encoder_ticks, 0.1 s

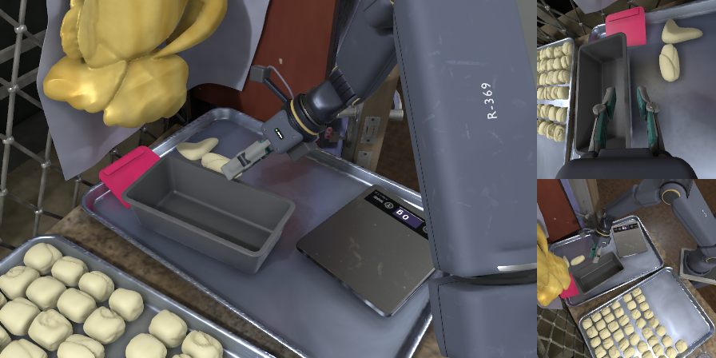R joints 5 44 -7 98 68 52 81, 613 61 97, 27 63 -73, 66 -67 -33, 34. Camera 29 221 600, 71 -26 -66, -30 -95 5
2110,2554,1969,3160,2818,2635,2969,34

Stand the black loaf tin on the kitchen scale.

2104,2585,1989,3166,2851,2600,2936,34
